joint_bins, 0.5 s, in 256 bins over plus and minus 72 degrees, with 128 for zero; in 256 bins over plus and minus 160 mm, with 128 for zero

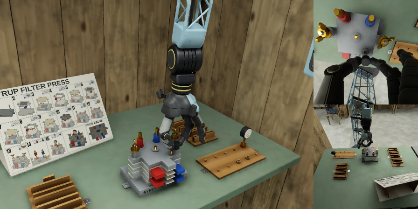R joints -40 62 -5 110 28 9 71, 520 336 1018, 0 0 -100, 48 -88 0, 20, tips 0 -23 175, 30 95 176, 0 20 177, -30 94 176. Torso joints 905. Base. Camera -208 553 1481, 90 -18 -40, -17 -98 6

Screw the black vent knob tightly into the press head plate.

126 130 125 123 128 135 130 9 128 128 128 128 128 128 128 128 128 128 128 128 128 128 128 128
